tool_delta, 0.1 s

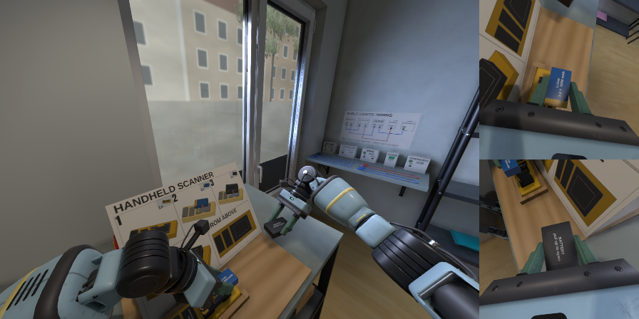R 137 413 459, -58 76 -30, -45 1 89, 55. L -43 403 263, 51 78 36, 67 -11 -73, 39. Base. Camera 501, 0 33 94, 100 0 0

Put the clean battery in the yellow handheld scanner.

R500500500500500500490 L470482495505505508461 B500500500
